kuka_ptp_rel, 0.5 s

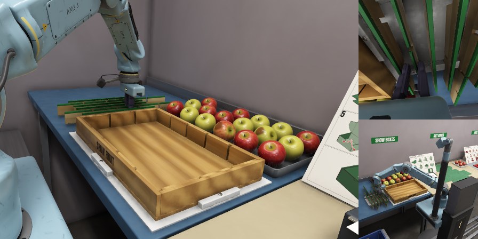R joints -43 60 6 65 -23 65 32, 520 470 41, 0 1 -100, 1 100 1, 16. Torso joints 484. Base. Camera 106 -357 299, 58 75 -30, 80 -59 8

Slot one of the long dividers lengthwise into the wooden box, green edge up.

PTP_REL {A1 0.01, A2 -0.06, A3 0.02, A4 0.24, A5 0.07, A6 -0.24, A7 0.10}
GRIP(0.2)
